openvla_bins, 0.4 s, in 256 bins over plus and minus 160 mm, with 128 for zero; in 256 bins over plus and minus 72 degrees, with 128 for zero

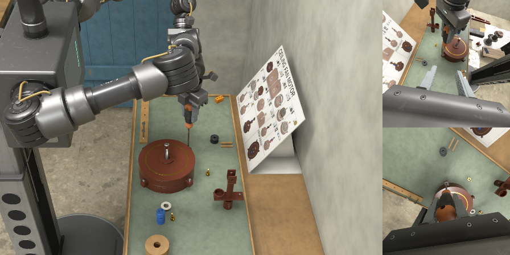R -5 -40 1624, -4 73 68, 72 50 -49, 33. L -28 -225 1703, 1 100 -3, -100 1 -6, 46. Base. Camera 1294, 4 -73 -69

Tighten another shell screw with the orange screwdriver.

128 128 128 124 194 190 1 128 128 128 128 128 128 107 128 128 128
